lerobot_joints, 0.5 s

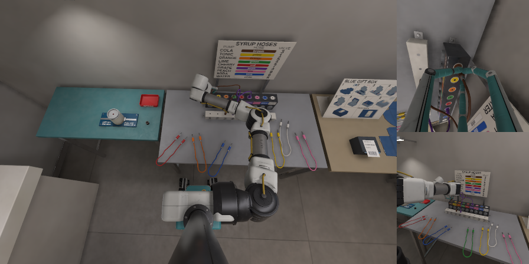R joints 73 17 -89 80 48 -87 86, 733 -82 143, 38 -25 -89, 85 -29 44, 7, tips 0 -6 198, 0 2 198, -19 10 199. Torso joints 494. Base. Head 0 68. Camera 34 -4 1144, 37 0 -93, 0 -100 0
{"j1.pos": 73.2, "j2.pos": 17.4, "j3.pos": -89.1, "j4.pos": 80.1, "j5.pos": 48.0, "j6.pos": -87.0, "j7.pos": 86.2, "grip.pos": 4, "thumb_x.pos": 0.0, "thumb_y.pos": -5.9, "thumb_z.pos": 197.9, "index_x.pos": 0.0, "index_y.pos": 2.2, "index_z.pos": 198.1, "middle_x.pos": -19.1, "middle_y.pos": 10.0, "middle_z.pos": 198.8, "t1.pos": 494.2, "forward.pos": 0.0, "left.pos": 0.0, "turn_left.pos": 0.0, "pan.pos": 0.1, "tilt.pos": 68.0}

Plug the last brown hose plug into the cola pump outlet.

{"j1.pos": 73.5, "j2.pos": 17.6, "j3.pos": -87.0, "j4.pos": 78.4, "j5.pos": 52.0, "j6.pos": -86.5, "j7.pos": 83.2, "grip.pos": 8, "thumb_x.pos": 0.0, "thumb_y.pos": -10.0, "thumb_z.pos": 198.2, "index_x.pos": 3.1, "index_y.pos": 4.2, "index_z.pos": 197.9, "middle_x.pos": -23.0, "middle_y.pos": 12.1, "middle_z.pos": 199.3, "t1.pos": 494.1, "forward.pos": 0.0, "left.pos": 0.1, "turn_left.pos": 0.0, "pan.pos": 0.1, "tilt.pos": 68.0}
